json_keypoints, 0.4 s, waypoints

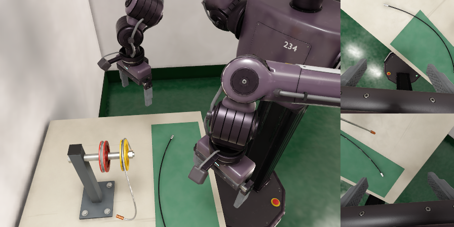R 439 -265 239, 1 0 -100, 1 -100 0, 110. L 498 123 266, 0 0 -100, 0 -100 0, 110. Camera 767 267 804, -45 -51 -73, -75 66 0
{"right": {"points": [437.2, -265.3, 359.2, 438.0, -199.9, 239.4, 439.6, -329.9, 239.1]}, "left": {"points": [497.8, 122.9, 385.6, 497.6, 58.1, 265.6, 497.6, 188.1, 265.7]}}

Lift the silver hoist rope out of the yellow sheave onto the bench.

{"right": {"points": [434.5, -250.1, 357.3, 448.1, -196.0, 239.6, 462.7, -296.4, 238.9]}, "left": {"points": [496.5, 123.0, 385.2, 496.4, 58.1, 265.2, 496.5, 188.1, 265.3]}}
